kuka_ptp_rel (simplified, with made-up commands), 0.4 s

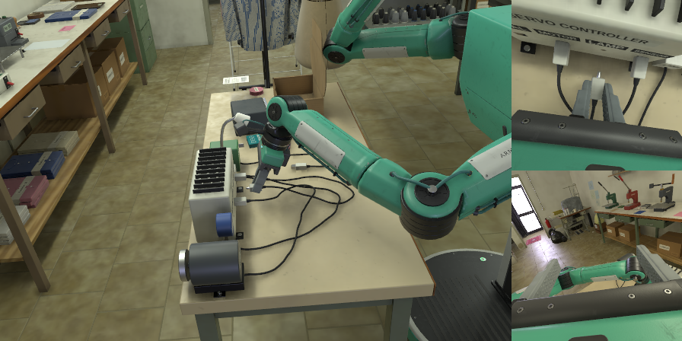R joints 76 38 -24 137 -110 69 42, 440 -79 467, 58 81 -7, 81 -59 -6, 110. L joints 73 15 -67 79 -129 90 51, 739 35 57, 40 -3 -92, -8 -100 0, 17. Torso joints 553. Camera 794 975 683, -5 -85 -53, -99 11 -8

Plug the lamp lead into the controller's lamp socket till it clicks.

L: PTP_REL {A1 0.86, A2 -1.54, A3 -0.04, A4 -4.54, A5 0.17, A6 -1.58, A7 -2.31}
L: GRIP(0.4)
